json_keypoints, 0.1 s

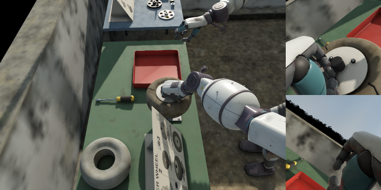R 698 -290 262, 55 14 -83, 80 20 56, 5, tips 24 40 133, 26 77 135, 9 54 93. L 751 41 171, -5 -14 -99, -94 34 0, 0, tips 24 -45 133, 27 -69 135, 9 -54 87. Base. Camera 840 686 1043, 5 -60 -80, -100 -3 -4
{"right": {"points": [631.9, -306.9, 361.0, 687.5, -292.4, 254.9, 707.6, -287.3, 269.1], "thumb": [24.4, 39.8, 133.4], "index": [26.4, 76.5, 135.2], "middle": [8.6, 54.3, 93.0]}, "left": {"points": [757.5, 57.7, 289.7, 741.8, 44.7, 171.1, 760.6, 37.8, 171.0], "thumb": [24.4, -44.7, 133.1], "index": [27.5, -69.2, 135.4], "middle": [8.9, -54.0, 87.5]}, "base": [0.0, 0.0, 0.000]}

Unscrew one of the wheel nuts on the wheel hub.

{"right": {"points": [631.9, -307.1, 360.9, 687.5, -292.5, 254.8, 707.6, -287.4, 269.0], "thumb": [24.3, 40.0, 133.4], "index": [26.2, 76.7, 135.3], "middle": [8.7, 54.3, 93.3]}, "left": {"points": [752.9, 58.4, 289.7, 739.8, 42.8, 171.1, 759.6, 39.5, 171.0], "thumb": [25.0, -48.6, 131.0], "index": [28.3, -65.2, 133.2], "middle": [8.9, -54.0, 83.5]}}
